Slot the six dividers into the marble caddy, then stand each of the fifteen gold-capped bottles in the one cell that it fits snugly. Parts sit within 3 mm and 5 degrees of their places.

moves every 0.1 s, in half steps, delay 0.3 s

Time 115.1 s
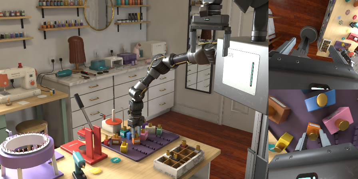C517 R499706680500600500570500571036e538587684 L560540496501600500426500568110e622472469

R500496500
R500476500
R501450498
R506426492500496500500
R515414484501492498500
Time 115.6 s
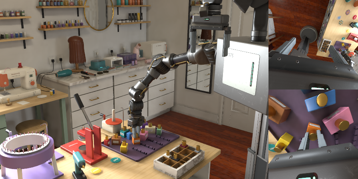C517 R499705680500600500570500571025e538587685 L560540496501600500426500568110e622472469

R533416465501486498500
R549424445498482499500
R562438429498480499500
R571450421498480499500
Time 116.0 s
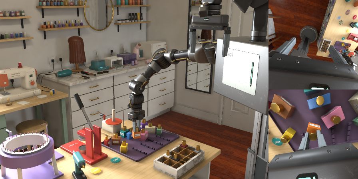C517 R500692679500600500568500573025e541578691 L560540496501600500426501568110e622472469

R575460416498482499500
R577464413498482499500
R577470413501480498500
R577476413501480498500e474504482
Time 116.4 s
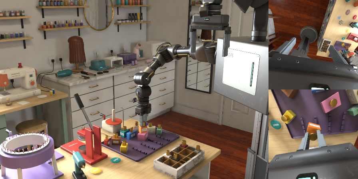C517 R512679666500600500558500581025e547570697 L561540496501600500426501568110e622472469

R579480412498480499500e464508471
R579484412498480499500
R579494412500480497500
R576508418501480498500
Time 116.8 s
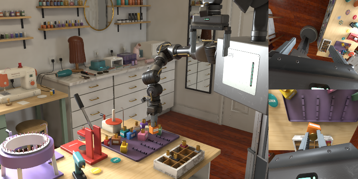C517 R528672648500600501547500588025e546570696 L561540496501600500426501568110e622472469

R564524431500480500500
R546540450500484500500
R527558470498488499500
R514572486498492499500
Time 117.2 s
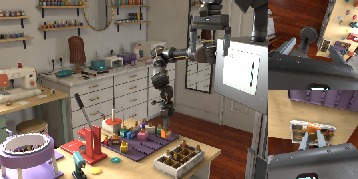C517 R543671631500600500534500594025e534576685 L561540496501600500426501568110e622472469

R505568497
R502552501e509524495
R500528500
hold
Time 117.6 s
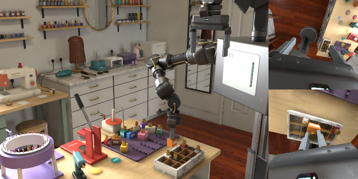C517 R550682623501600500525500597025e530587676 L560540496501600500426500568110e622472469

hold
hold
hold
R499508502
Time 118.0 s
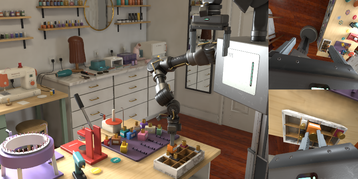C517 R550690623500600500524500597025e532591676 L560540496501600500426500568110e622472469

R500518500
R501526498
R501530498
R500536500
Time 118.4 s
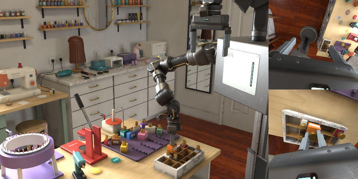C517 R550690623500600500524500597025e532591676 L560540496501600500426500568110e622472469

R502538501
R500534500
R500524500
R500514500
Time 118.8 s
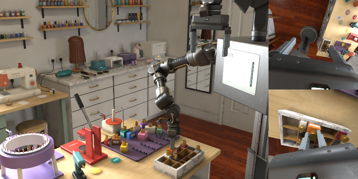C517 R550696623500600500524500597025e533595675 L560540496501600500426500568110e622472469

hold
hold
hold
R500498500500502500510
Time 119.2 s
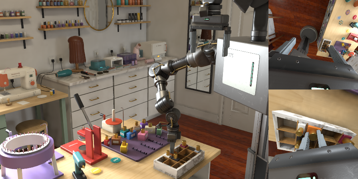C517 R550702623500600500524500597025e534598674 L560540496501600500426500568110e622472469

R500500500500502500508
R500500500
hold
R500486500
R500466500
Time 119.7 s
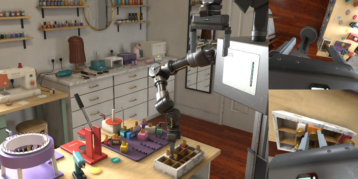C517 R550702623500600500525500597034e534598674 L560540496501600500426500568110e622472469

R500446500500498500500
R500438500
R492442504
R478456508
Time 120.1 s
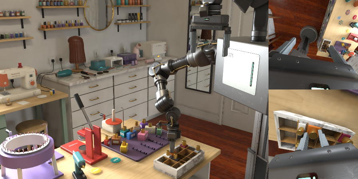C517 R550699623500600500525500597033e534596675 L560540496501600500426500568110e622472469

R457472519501500498507
R429486530
R409498540500500500500e507462523
R397508543
